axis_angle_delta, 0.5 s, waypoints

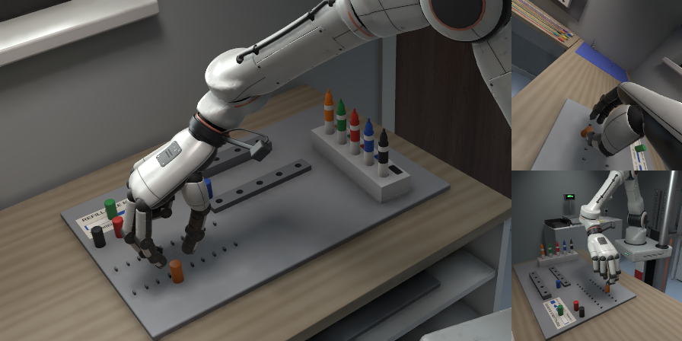R 474 467 80, -1 7 -100, -10 99 7, 28, tips 21 42 176, 33 91 178, 9 91 178, -14 57 94, -30 55 84. Base. Camera -476 557 858, 80 -20 -56, -30 -95 -9

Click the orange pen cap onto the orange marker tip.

position: 0.3 0.0 -0.2; rotation: 0.96 -0.26 -0.09 0.4; gripper: 2.8; thumb: 0.0 0.0 0.0; middle: -0.1 0.0 0.0; ring: 0.0 0.0 0.0; little: 0.0 0.0 -0.1
base: 0.0 0.0 0.0
